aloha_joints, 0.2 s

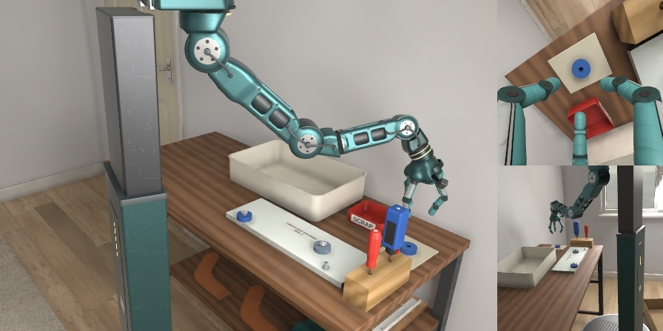R joints 22 42 63 -16 -68 -155, 638 -243 929, 0 0 -100, -70 71 0, 62, tips 0 -40 153, 34 20 152, -34 20 152. Torso joints 730. Base. Camera -271 -1046 1548, 39 83 -41, 90 -43 1
[0.382, 0.735, 1.105, -0.272, -1.179, -2.707, 0.42, 0.000, -0.040, 0.153, 0.034, 0.020, 0.152, -0.034, 0.020, 0.152, 0.730, 0.000, 0.000, 0.000]

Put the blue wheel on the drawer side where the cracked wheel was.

[0.384, 0.734, 1.112, -0.270, -1.186, -2.710, 0.42, 0.000, -0.040, 0.153, 0.035, 0.020, 0.152, -0.034, 0.019, 0.152, 0.705, 0.000, 0.000, 0.000]
